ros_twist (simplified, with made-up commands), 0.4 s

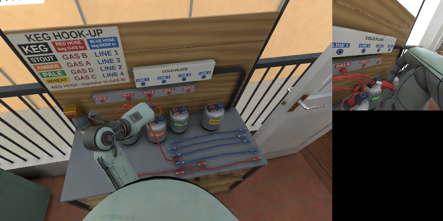R 525 52 399, 46 -11 -88, 49 -79 36, 5, tips 22 39 128, 25 72 130, 8 54 76, -14 52 67. Base. Camera 106 -7 953, 63 -5 -78, -9 -100 0

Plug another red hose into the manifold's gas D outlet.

twist: {linear: {x: 0.090, y: -0.171, z: 0.071}, angular: {x: -0.11, y: -0.17, z: -0.42}}
gripper: {position: 0.000}
thumb: {thumb_x: 0.000, thumb_y: 0.000, thumb_z: 0.000}
index: {index_x: 0.000, index_y: 0.000, index_z: 0.000}
middle: {middle_x: 0.000, middle_y: 0.000, middle_z: 0.000}
ring: {ring_x: 0.000, ring_y: 0.000, ring_z: 0.000}
cmd_vel: {linear: {x: 0.000, y: 0.000}, angular: {z: 0.000}}
